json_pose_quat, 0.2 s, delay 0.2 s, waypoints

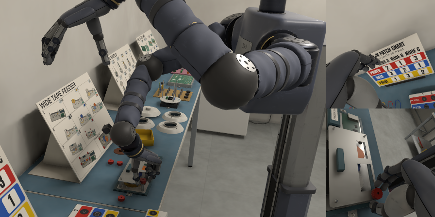R 382 -5 50, 0 0 -100, -79 -61 0, 26, tips 15 26 125, 23 67 125, 6 67 125, -10 40 66, -21 39 59. L 560 255 503, 0 0 -100, -100 0 0, 96, tips 15 12 123, 21 -106 124, 4 -106 125, -13 -107 122, -28 -104 102. Base. Camera 475 1068 699, -12 -93 -35, -99 10 7
{"right": {"position": [0.382, -0.005, 0.050], "rotation": [0.001, -0.897, 0.441, -0.001], "gripper": 0.026, "thumb": [0.015, 0.026, 0.125], "index": [0.023, 0.067, 0.125], "middle": [0.006, 0.067, 0.125], "ring": [-0.010, 0.040, 0.066], "little": [-0.021, 0.039, 0.059]}, "left": {"position": [0.560, 0.255, 0.503], "rotation": [0.000, 0.707, -0.707, 0.000], "gripper": 0.096, "thumb": [0.015, 0.012, 0.123], "index": [0.021, -0.106, 0.124], "middle": [0.004, -0.106, 0.125], "ring": [-0.013, -0.107, 0.122], "little": [-0.028, -0.104, 0.102]}, "base": [0.000, 0.000, 0.000]}

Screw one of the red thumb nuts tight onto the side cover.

{"right": {"position": [0.383, -0.007, 0.050], "rotation": [0.001, -0.896, 0.444, -0.003], "gripper": 0.018, "thumb": [0.015, 0.032, 0.125], "index": [0.023, 0.062, 0.125], "middle": [0.006, 0.062, 0.125], "ring": [-0.010, 0.040, 0.065]}, "left": {"position": [0.560, 0.254, 0.503]}, "base": [0.001, 0.000, 0.000]}
